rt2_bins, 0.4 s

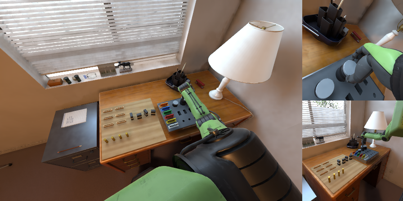R 492 -556 117, -1 -2 -100, 32 -95 2, 49, tips 14 13 124, 24 77 125, 6 77 125, -10 43 56. Base. Head -28 52. Camera 114 -33 813, 55 -29 -79, -47 -88 0

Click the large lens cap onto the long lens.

0 128 128 129 128 128 128 129 126 111 130 128 137 129 128 136 129 128 128 128 128 128 128 128 128
